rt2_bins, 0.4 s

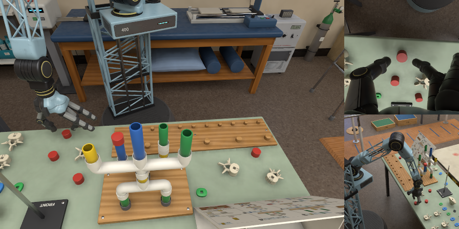R 422 -452 778, 0 0 -100, 39 92 0, 55, tips 0 -40 176, 30 124 157, 0 38 178, -30 123 159. Base. Camera 1156 -356 1421, -63 37 -69, 49 87 2

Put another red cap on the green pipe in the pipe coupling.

0 128 128 125 128 128 128 168 128 132 128 128 128 128 128 126 128 128 128 128 128 128 128
